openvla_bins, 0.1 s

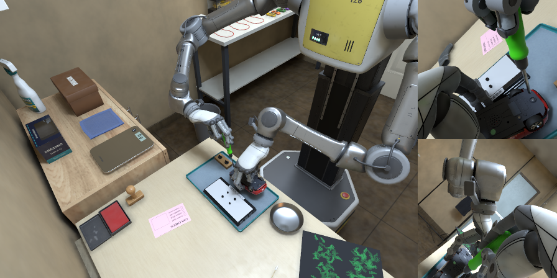R 50 14 897, 42 90 15, 60 -15 -79, 3, tips 21 60 123, 27 80 138, 5 79 139, -11 43 71. L 137 141 889, 16 77 62, 77 -49 41, 51, tips 13 -16 134, 25 -83 135, 7 -84 135, -11 -47 60. Base. Camera 777, -8 -71 -70

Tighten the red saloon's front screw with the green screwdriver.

125 125 123 125 112 120 0 128 128 128 128 128 128 128 128 128 128 128 128 128 128 128 128 128 128 88 128 128 128 128 128 128 128 128 128 128 128 128 128 128 128
